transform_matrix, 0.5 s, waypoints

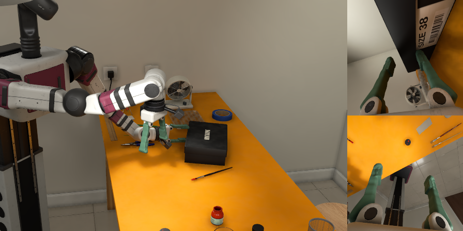R 535 50 1102, 0 0 -100, 0 -100 0, 100. L 313 633 839, 56 82 -14, -8 -11 -99, 52. Camera 1253 -1008 1761, -48 78 -40, 84 53 3
right matrix: 1.000 0.000 0.000 0.535 0.000 -1.000 0.000 0.050 0.000 0.000 -1.000 1.102; gripper: 0.100
left matrix: 0.823 -0.084 0.562 0.313 -0.568 -0.111 0.815 0.633 -0.006 -0.990 -0.139 0.839; gripper: 0.052

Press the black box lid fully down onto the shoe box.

left matrix: 0.823 -0.083 0.562 0.312 -0.568 -0.110 0.816 0.633 -0.006 -0.990 -0.138 0.846
